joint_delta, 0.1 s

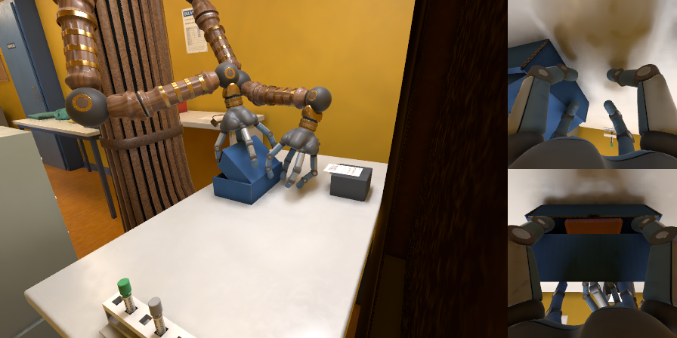R joints 64 23 -112 115 10 -97 8, 498 -36 114, 23 0 -97, 68 72 16, 179, tips 0 -99 179, 100 2 179, 0 100 179, -100 0 179. L joints -6 25 -12 65 29 -97 -129, 632 -8 48, -24 -34 -91, 79 47 -39, 84, tips 0 50 179, 50 0 179, 2 -54 179, -49 0 179. Torso joints 564. Base. Camera 968 -741 401, -50 79 -36, 85 52 -4

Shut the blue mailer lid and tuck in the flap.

R543534401547460519561499t500501500i499501500m500500500r500500500 L500498499502499500499504i500499500m502495501r500500500 B500500500
